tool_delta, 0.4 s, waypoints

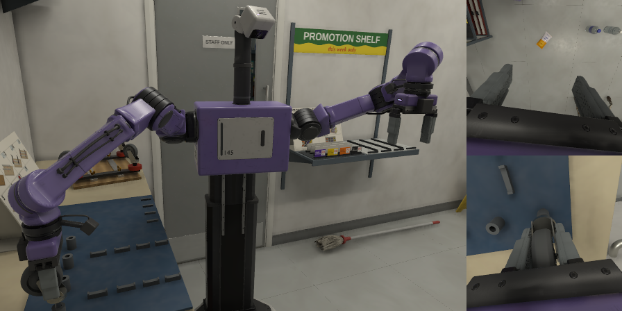R -370 454 577, 0 100 0, 36 0 -93, 35. L 492 193 878, 0 100 0, 98 0 19, 94. Base. Camera 550, 0 27 96, 100 -2 0

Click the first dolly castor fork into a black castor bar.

R497460407500500499465 L501501500500500500500 B500500500
